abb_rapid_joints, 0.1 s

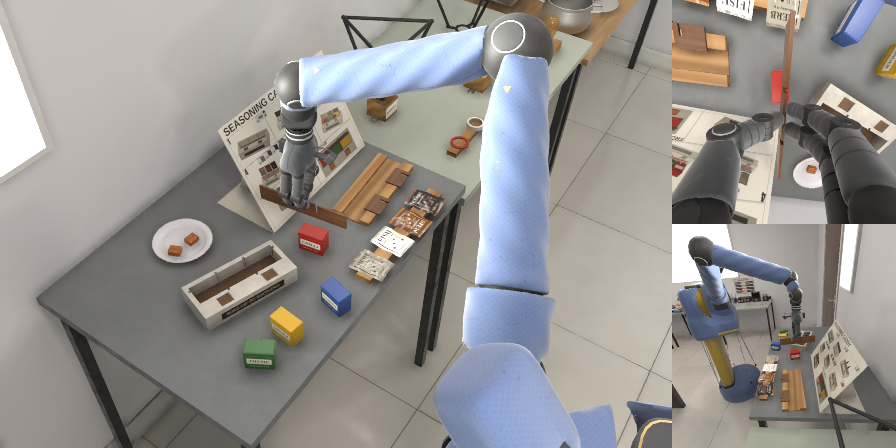R joints 0 127 -22 102 -60 32 29, 512 -796 170, 0 2 -100, 27 96 2, 0, tips 0 -11 176, 15 11 177, -15 11 178. Torso joints 609. Base. Camera 217 375 1333, 12 -68 -72, -98 -18 0
MoveAbsJ [-0.3,126.5,-21.7,101.8,-60.4,32.2,28.9], vmax, fine, tool0;
g_MoveTo 0.0;
Set_thumb [0.0,-11.3,175.8];
Set_index [15.2,11.3,177.5];
Set_middle [-15.2,10.8,177.8];
Set_torso [609.0];
Set_base [0.0,0.0,0.0];

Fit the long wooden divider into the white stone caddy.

MoveAbsJ [-6.1,128.3,-16.3,103.5,-57.0,33.2,17.8], vmax, fine, tool0;
Set_thumb [0.0,0.5,170.6];
Set_index [15.2,2.8,174.1];
Set_middle [-15.2,0.9,173.9];
